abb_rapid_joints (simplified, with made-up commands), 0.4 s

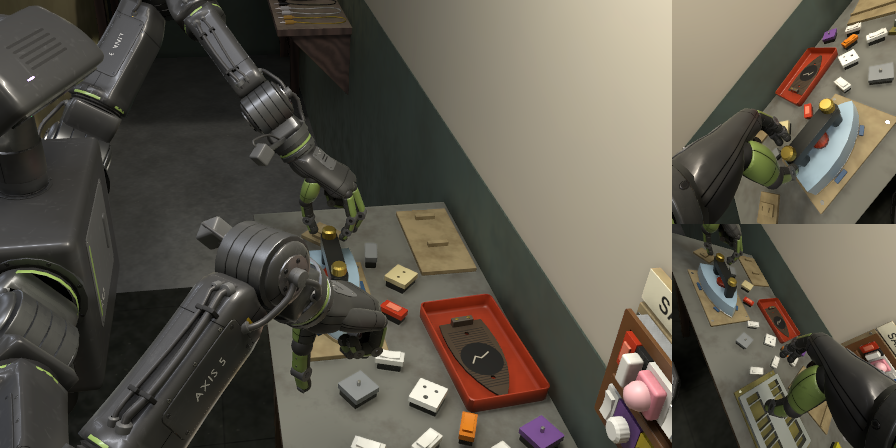R joints 129 78 -95 120 108 -78 11, 378 -276 212, 0 0 -100, 82 57 0, 68, tips 15 5 125, 24 88 126, 6 88 126, -10 40 66, -21 39 59. L joints 148 34 -140 124 89 -38 64, 438 117 125, -1 0 -100, -94 34 1, 36, tips 15 -22 124, 23 -72 126, 6 -73 125, -10 -40 66, -22 -39 60. Torso joints 270. Base. Camera 271 -856 782, 15 82 -55, 99 -16 3
T_ROB_R: MoveAbsJ [128.8,78.3,-94.5,119.7,107.7,-78.1,11.2], v10, fine, tool0;
T_ROB_R: g_MoveTo 68.1;
T_ROB_R: Set_thumb [15.3,5.2,124.7];
T_ROB_R: Set_index [24.1,88.1,125.7];
T_ROB_R: Set_middle [6.1,88.5,125.5];
T_ROB_R: Set_ring [-9.7,40.2,65.6];
T_ROB_R: Set_little [-21.4,39.4,59.2];
T_ROB_L: MoveAbsJ [147.9,34.1,-139.6,123.8,89.2,-38.0,64.4], v10, fine, tool0;
T_ROB_L: g_MoveTo 35.8;
T_ROB_L: Set_thumb [15.0,-21.7,124.4];
T_ROB_L: Set_index [23.4,-72.1,125.6];
T_ROB_L: Set_middle [6.5,-73.0,125.1];
T_ROB_L: Set_ring [-9.9,-40.2,65.9];
T_ROB_L: Set_little [-21.6,-39.3,59.7];
Set_torso [269.5];
Set_base [0.0,0.0,0.0];

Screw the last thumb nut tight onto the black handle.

T_ROB_R: MoveAbsJ [128.7,78.4,-94.6,119.8,107.6,-78.0,11.2], v10, fine, tool0;
T_ROB_R: g_MoveTo 68.2;
T_ROB_R: Set_thumb [15.2,4.7,124.7];
T_ROB_R: Set_index [24.2,88.3,125.7];
T_ROB_R: Set_middle [6.1,89.4,125.5];
T_ROB_R: Set_little [-21.0,39.5,59.3];
T_ROB_L: MoveAbsJ [146.1,36.0,-137.6,123.7,88.3,-39.2,62.8], v20, fine, tool0;
T_ROB_L: g_MoveTo 25.0;
T_ROB_L: Set_thumb [15.0,-26.7,124.4];
T_ROB_L: Set_index [23.4,-66.1,125.6];
T_ROB_L: Set_middle [6.5,-68.0,125.1];
T_ROB_L: Set_ring [-10.0,-40.2,65.9];
T_ROB_L: Set_little [-21.4,-39.3,59.7];
Set_base [0.0,0.1,0.0];
